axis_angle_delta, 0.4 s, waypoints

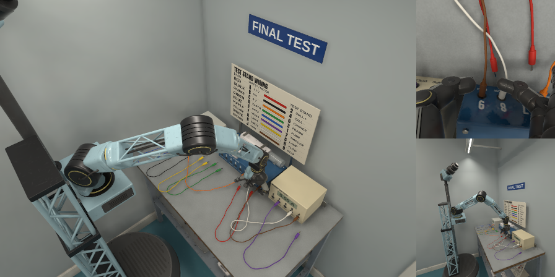R 722 -344 54, 8 1 -100, -9 100 1, 33, tips 0 -28 164, 30 111 168, 0 29 170, -30 98 175. Camera -34 -911 1326, 45 56 -69, 76 -65 -4

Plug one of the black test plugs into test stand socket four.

position: 0.0 0.0 2.5; rotation: -0.35 -0.83 0.43 0.5; gripper: 3.2; thumb: 0.0 0.5 -0.6; index: 0.0 1.3 -1.1; middle: 0.0 0.3 -0.9; ring: 0.0 2.7 -1.8
